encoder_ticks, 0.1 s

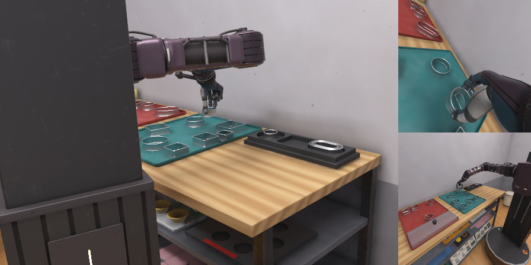R joints 86 97 -97 105 53 -61 68, 398 -527 96, 1 1 -100, 68 -73 0, 45, tips 13 10 105, 20 67 106, 5 67 105, -8 34 51, -18 33 46. Torso joints 615. Base. Camera -840 76 428, 87 -39 -29, -43 -90 -5
3029,3147,944,3239,2652,1358,2821,45,13,10,105,20,67,106,5,67,105,-8,34,51,-18,33,46,615,0,0,2048

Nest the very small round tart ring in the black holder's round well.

3015,3245,954,3255,2686,1403,2731,30,14,22,104,19,60,105,5,62,104,-8,34,49,-17,33,44,615,0,0,2048
